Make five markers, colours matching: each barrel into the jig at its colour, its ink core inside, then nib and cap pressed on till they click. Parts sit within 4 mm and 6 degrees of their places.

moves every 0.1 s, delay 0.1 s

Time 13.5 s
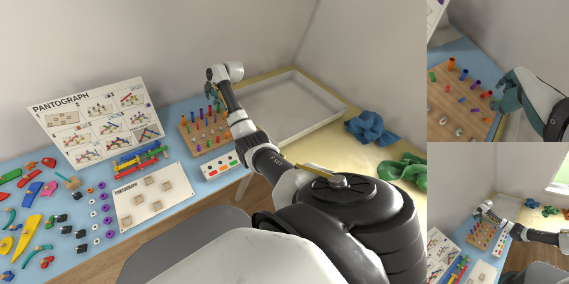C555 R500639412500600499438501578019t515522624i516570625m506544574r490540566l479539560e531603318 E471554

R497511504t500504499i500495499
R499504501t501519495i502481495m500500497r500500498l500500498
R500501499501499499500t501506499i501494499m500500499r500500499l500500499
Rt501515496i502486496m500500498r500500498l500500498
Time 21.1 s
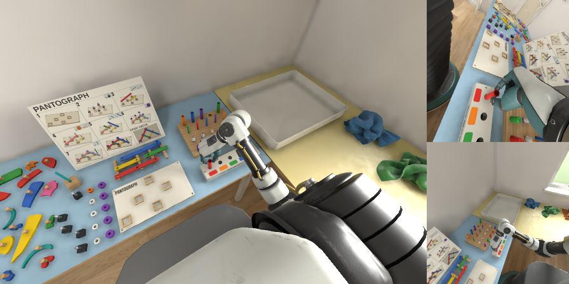C555 R499649333501600498402500478008t515530625i515562626m506544566r490542559l478540553e558626277 E471554

R493465510501514500500i500505500m500499505l501498503
R487467521501517500500m500500505r500499504l501499503
R482475530500517500500m500500502r500500502
R478482537500518500500m500500502r500500502l500500502
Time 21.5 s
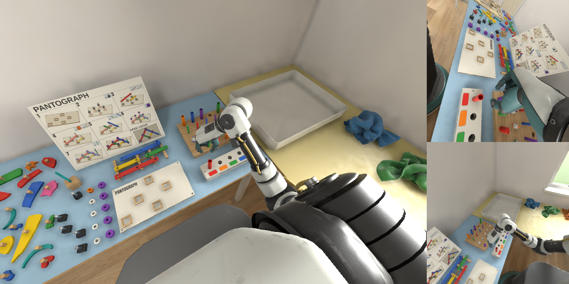C555 R495637340500600499400500499015t515526624i515568626m507543572r490541564l479539557e555625282 E471554

R477489540500519500500
R476495541501519500500l500500501
R477499541501518499500
R477502540501518499500
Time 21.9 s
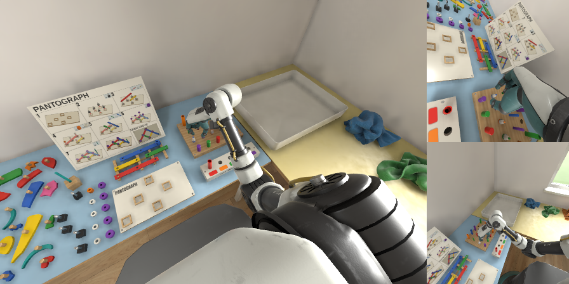C555 R486633357500600498404500526015t515526624i515568626m507543573r490541565l479539559e538624290 E471554

R477504540502518500500
R477506540502519500500
R478508540502519499500
R478510539502518499500
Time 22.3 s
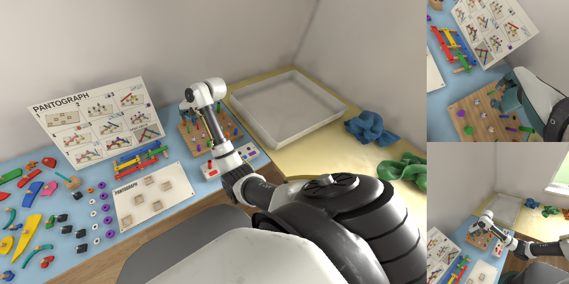C555 R476635376500600498415501552015t515526624i515568626m507543573r490541565l479539559e523619296 E471554

R478512538502518500500
R480513535502517500500
R482514531501515500500
R488513521501511499500
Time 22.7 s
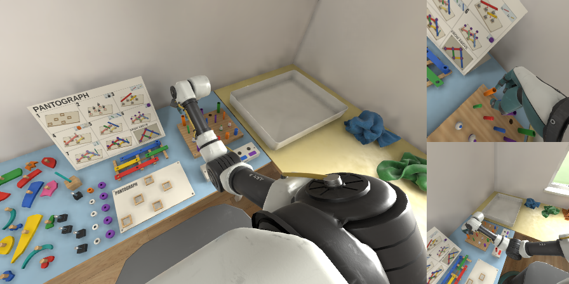C555 R467641392500600499431500572015t515526624i515568626m507543573r490541566l479539559e512611303 E471554

R493511512501507499500
R497507504502503500500
R500503500
hold
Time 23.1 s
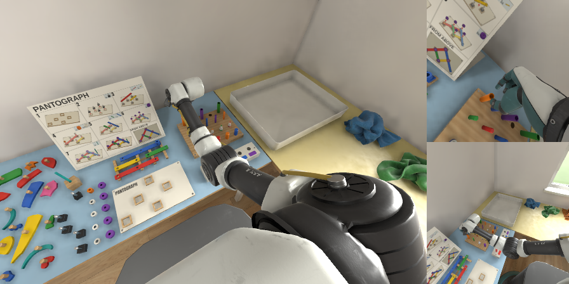C555 R465645397500600500437500578015t515526624i515568626m507543573r490541566l479539559e508607305 E471554

R500499499500500500500
hold
hold
hold
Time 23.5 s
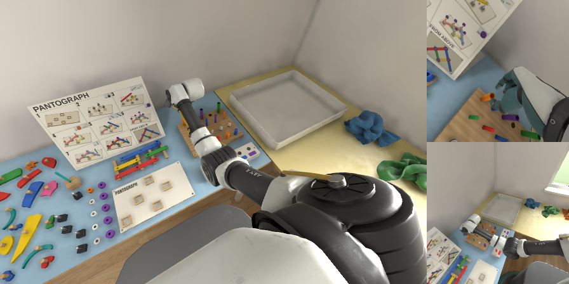C555 R465646397500600500437500578015t515526624i515568626m507543573r490541566l479539559e508607305 E471554

hold
R500498498
R501498498
hold
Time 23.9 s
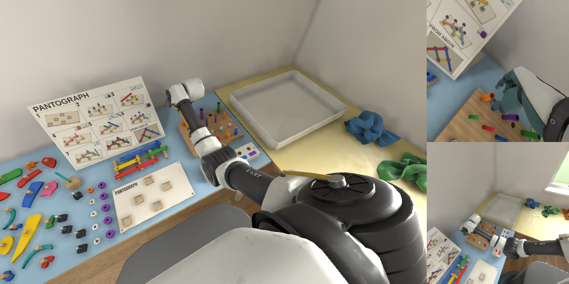C555 R465646397500600500437500578015t515526624i515568626m507543573r490541566l479539559e508607305 E471554

hold
hold
hold
hold
R499502498
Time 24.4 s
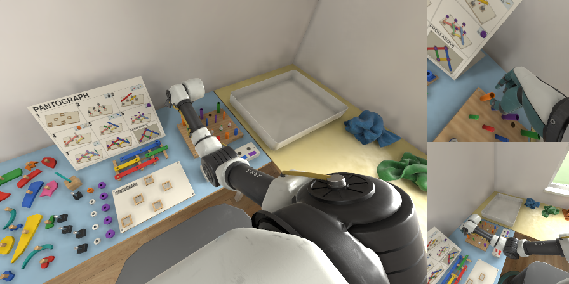C555 R465646397500600500437500578015t515526624i515568626m507543573r490541566l479539559e508607305 E471554

R500506498
R500511499
R500512499t500504501i500493500
R500510499
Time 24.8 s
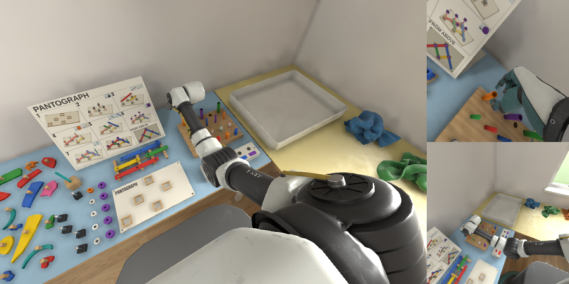C555 R465650397500600500437500578014t515526624i515568626m507543573r490541566l479539559e508608305 E471554

R500506499t500504500i500493499
Rt501505500i501493500
R499499498t501506500i501494500m500500501
Rt500502499i500498499
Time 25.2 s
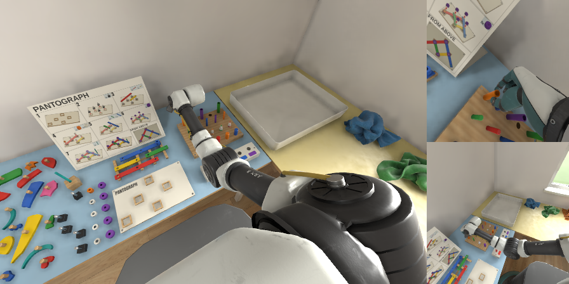C555 R465652397500600500437500578006t515530625i516560626m507543574r490541566l479539559e509608305 E471554

Rt501506498i501495497m500500498r500500498l500501499
Rm500500497r500500497l501500497
R500497499t500508498i501493498m500500497l501501497
R500490499m500500497r500500497
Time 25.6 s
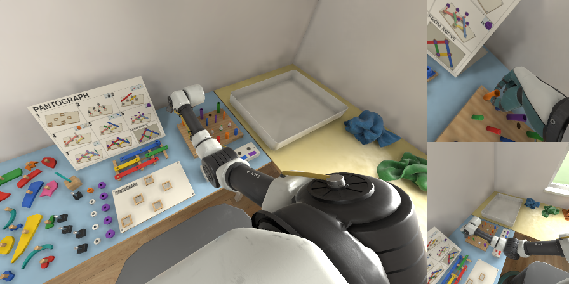C555 R465652397500600500437500578005t515531624i516559625m507543572r490541563l479539557e509608305 E471554

R500481499500498500500m500500497r500500497l500501498
R501468497500492500500
R503459494500486500500m500500497r500501498l500501498
R510459486500483500500
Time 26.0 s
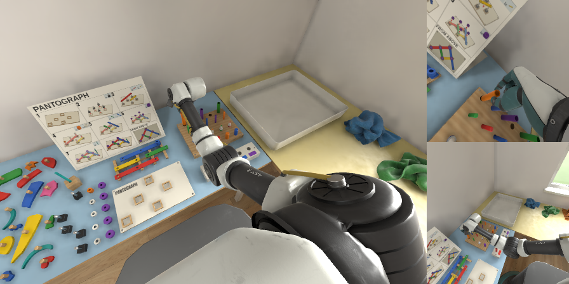C555 R465645396500600500434500575005t515531624i516559625m507543569r490541561l479540555e509607306 E471554

R518465477500483500500
R524476468500482500500
R529484462500481500500
R531491459499481500500
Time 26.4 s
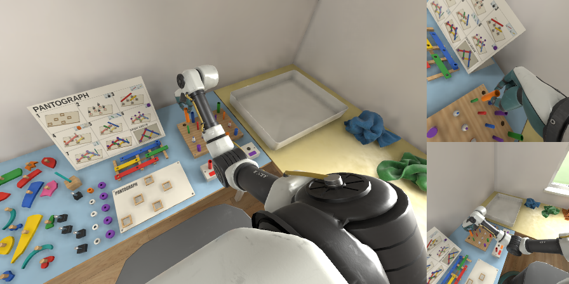C555 R474630386500600501415499552005t514531624i516559625m507543567r490542559l478541554e516610306 E471554

R531496459499481500500
R532501458499481500500
R532504458499481500500
R531506458499481500500
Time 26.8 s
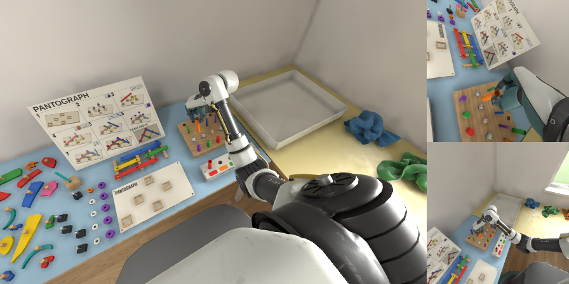C555 R487629368500600501404499527005t514531624i516559625m507543567r490542559l478541554e533618300 E471554

R530508459499481500500
R531510459499481499500
R530511460499481500500
R528513463498482500500
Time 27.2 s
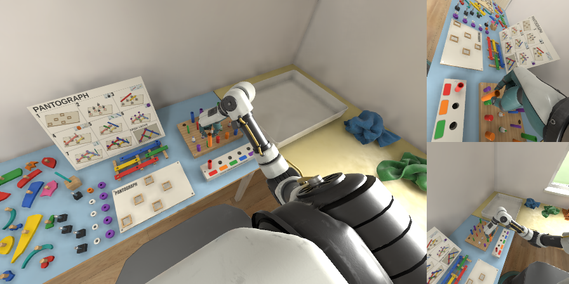C555 R500633351500600502400500498005t514531624i516559625m507543567r490542559l478541554e558619294 E471554

R524514468498485500500t502507498m500501499r500500499
R516514477499489500500
R509511487500493500500
R503507494
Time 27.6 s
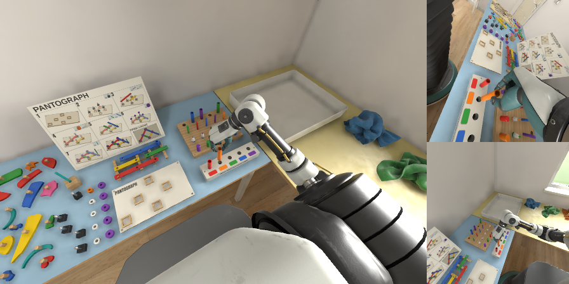C555 R509640340500600501402500478005t516532624i516559625m507544566r490542559l478541554e577614288 E471554

R500504498499499500500
hold
hold
hold
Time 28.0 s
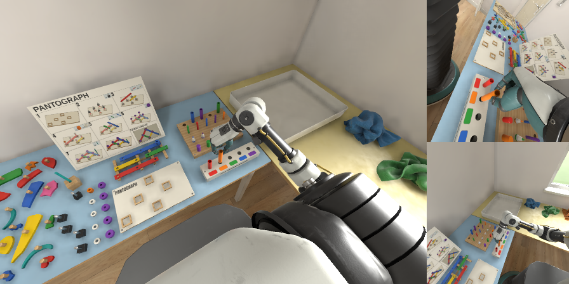C555 R510641339500600500403500476005t516532624i516559625m507544566r490542559l478541554e579613287 E471554

hold
hold
R499499500
hold
R499499500t500507499
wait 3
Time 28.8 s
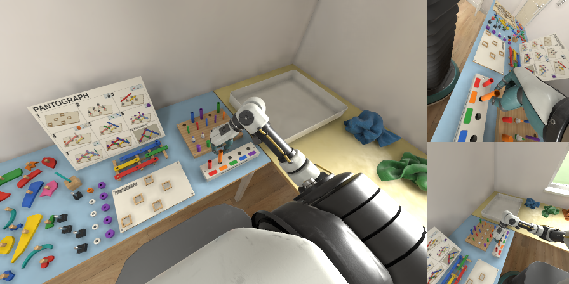C555 R510641339500600500403500477006t515531625i516559625m507544566r490542559l479541554e579614287 E471554

R499500499
R499503499
R500504499
R500504499
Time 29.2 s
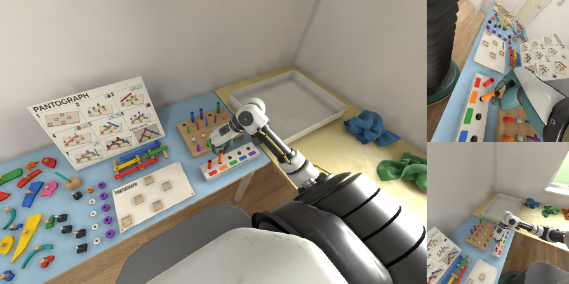C555 R510643339500600500403500477006t515531625i516559625m507544566r490542559l478541554e578614287 E471554

R499504499
R499505499
R499505499
R499504500
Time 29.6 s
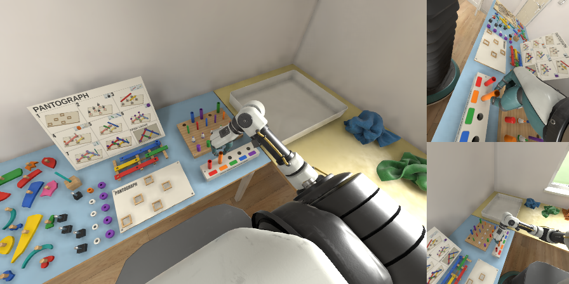C555 R510645339500600500403500477006t515531625i516559625m507544566r490542559l478541554e578615285 E471554

hold
hold
R499500499
R499506500
R499511501499500499500
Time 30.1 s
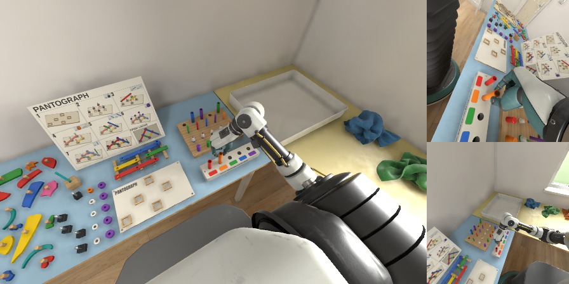C555 R510646339500600500403500477006t515531625i516559626m507544566r490542559l478541554e577616285 E471554

R499511500
R499508500t500505499i501494499
R499505499t500502500i500498500
R499502499t500499500i500501500
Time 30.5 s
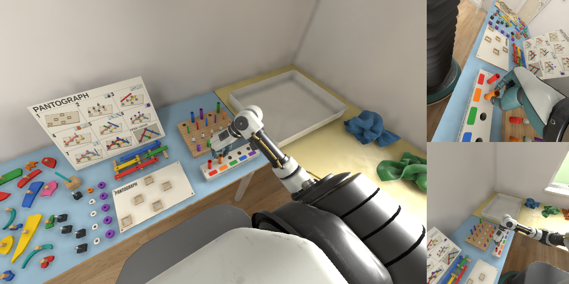C555 R510651339501600499403501477006t515531625i516559626m507544566r490542559l479541554e574618283 E471554

Rt500497500i499503500
R500498500t500501500i500499500
R499492500500501500500t500499500i500501500
R499485500500503500500t500496499i500506499m500500502r500500502l500500502
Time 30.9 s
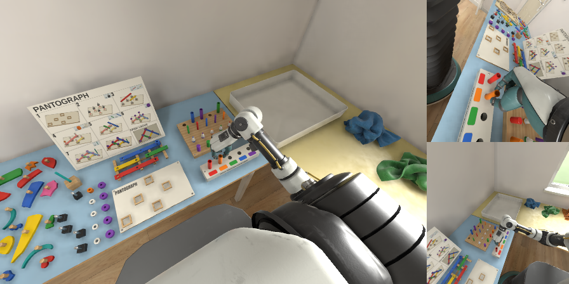C555 R510652339501600499403500477009t515529625i515561626m507544566r490542559l478541554e573618283 E471554

R499478504500506500500m500501504r500500503l500498503
R499474511500510500500r500500504
R499475525500513500500t500499500m499500502l501499503
R499480537500516500500m499500502r500500502
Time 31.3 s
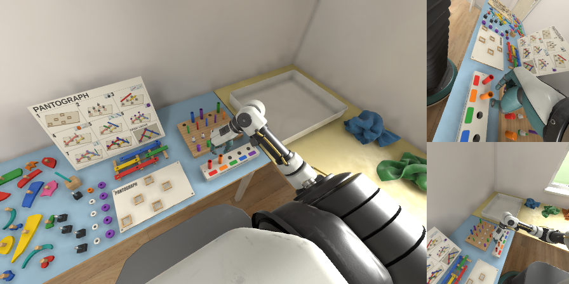C555 R510644342501600499401500486015t515526624i515567625m507545569r490541562l478539556e578615287 E471554

R499486544501517500500r500500502
R499491546501517500500t500501500m500500502l500500502
R499494547501518500500
R499496547501518500500m500500502r500499501
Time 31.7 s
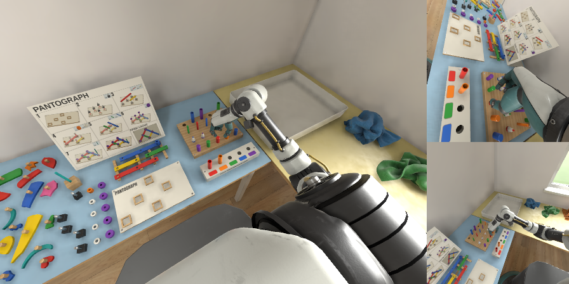C555 R510637360500600499401500510015t515526624i515567625m506545571r490541564l479539558e572613295 E471554

R499498547501517500500
R499500547501517499500m500499501r500499501
R499501547501518499500m500499501
R499502547501518500500
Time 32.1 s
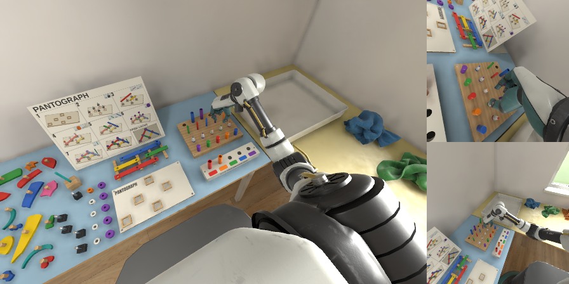C555 R510637381500600499407500536015t515526624i515567625m506544573r490540566l479539560e560612304 E471554

R499503547501518500500
R499505547501518499500m500500501
R499506544502516499500
R499506541502516499500
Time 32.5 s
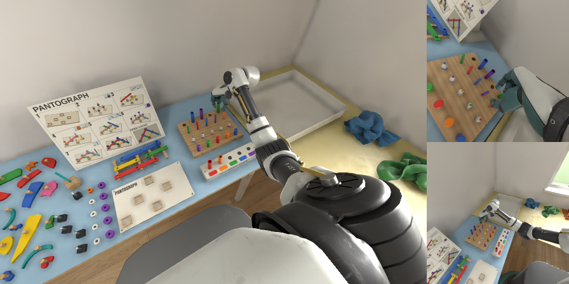C555 R510639402499600499420500560014t515526624i515567625m506544574r490540566l479539560e546607314 E471554

R500507536501515499500
R499508530501512499500
R499508520502508500500
R499507510502505500500
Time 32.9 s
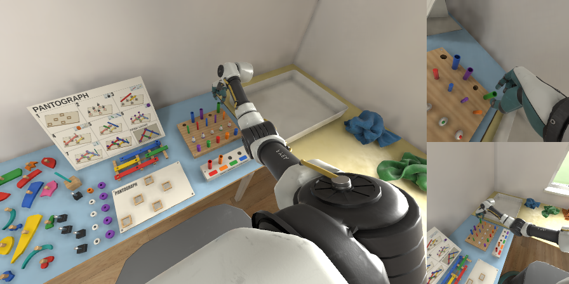C555 R510643418500600499434501575014t515526624i515567625m506544574r490540566l479539560e535597323 E471554

R500505503501502499500
R500502500
hold
hold
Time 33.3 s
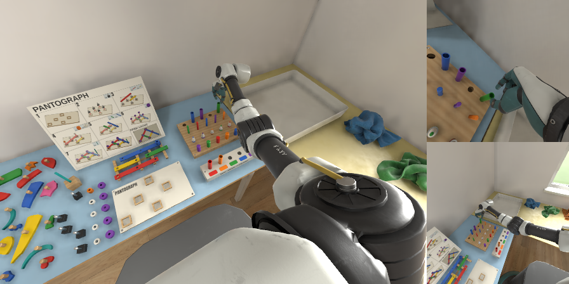C555 R510645422500600500438500578014t515526624i515567625m506544574r490540566l479539560e533594325 E471554

R499498498
hold
hold
hold
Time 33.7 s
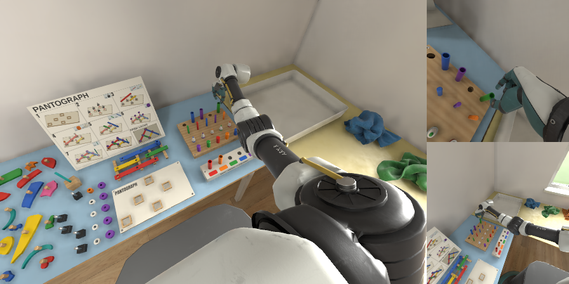C555 R510646422500600500438500578014t515526624i515567625m506544574r490540566l479539560e533594325 E471554

R500497497
hold
hold
R500498498
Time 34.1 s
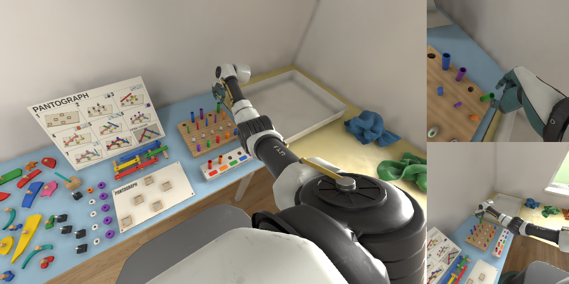C555 R510645421500600500437500578014t515526624i515567625m506544574r490540566l479539560e533595324 E471554

hold
hold
R500502498
R500506498
R500510498
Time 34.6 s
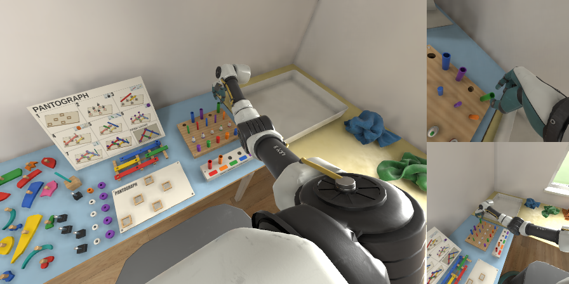C555 R510646421500600500438500578014t515526624i515567625m506544574r490540566l479539560e533595324 E471554

R500511499t500505500i500496500
R499509499
R499505498t500505500i500496500
Rt500504500i500496500
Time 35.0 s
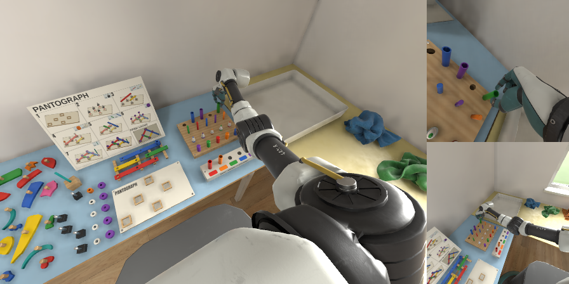C555 R510651422500600500438500578009t515530624i516565625m506544574r490540566l479539560e532594325 E471554

Rt500504500i500496500
R500498498t500504500i500496500
Rt500503499i500497499m500500499
Rt501505498i501495498m500500497r500500497l500500498
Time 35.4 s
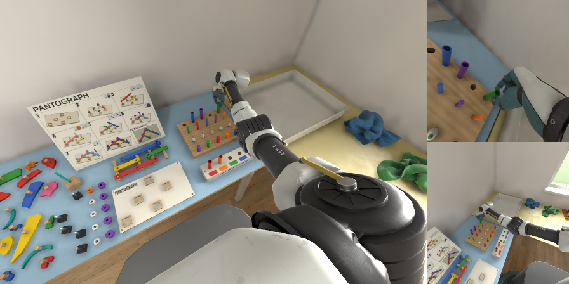C555 R510652421500600500438500578005t515533625i515562626m506544574r490540566l479539560e532594325 E471554

R500497498l501500497
R500490499t501507498i501494498m500500497r500500497
R500482498500498500500t500507499i501494499m500500497r500500497l501500497
R500470495500492500500m500500497
